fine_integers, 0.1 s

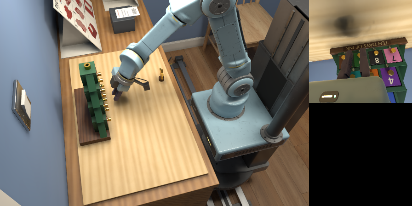R 527 -47 871, 43 4 -90, -8 100 1, 19. Camera 552 618 1678, -16 -59 -79, -97 25 0
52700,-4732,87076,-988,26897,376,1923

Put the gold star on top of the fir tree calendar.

50426,-5424,87500,-3145,27228,814,1714
